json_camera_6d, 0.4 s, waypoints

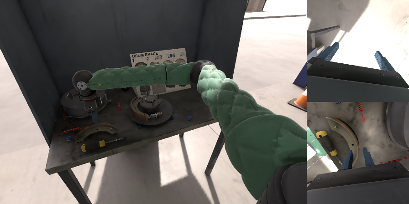R -287 80 734, 0 81 59, -32 -56 76, 30. L -700 197 239, 0 81 59, -88 28 -39, 110. Base. Head -29 36. Camera 1402, 1 -81 -59
{"right": {"position": [-0.287, 0.080, 0.734], "rotation": [-0.948, 0.186, -0.259, -0.319, -0.560, 0.765], "gripper": 0.030}, "left": {"position": [-0.700, 0.197, 0.239], "rotation": [0.480, 0.517, -0.709, -0.877, 0.278, -0.391], "gripper": 0.110}, "base": [0.000, 0.000, 0.000], "head": [-0.501, 0.624]}

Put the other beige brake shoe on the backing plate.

{"right": {"position": [-0.296, 0.116, 0.760], "rotation": [-0.946, 0.187, -0.265, -0.325, -0.558, 0.764], "gripper": 0.030}, "left": {"position": [-0.699, 0.197, 0.239], "rotation": [0.480, 0.518, -0.708, -0.877, 0.278, -0.392], "gripper": 0.110}, "base": [0.000, 0.000, 0.000], "head": [-0.499, 0.625]}
